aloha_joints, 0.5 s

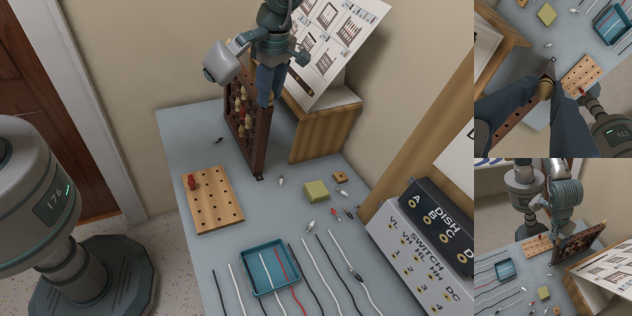R joints -10 46 66 0 68 -122, 702 122 296, -1 0 -100, -74 -67 1, 26. Torso joints 269. Camera 591 -421 690, 6 67 -74, 100 -6 4
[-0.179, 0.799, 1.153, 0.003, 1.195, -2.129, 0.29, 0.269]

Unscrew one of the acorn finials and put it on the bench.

[-0.173, 0.826, 1.097, -0.007, 1.225, -2.931, 0.00, 0.269]
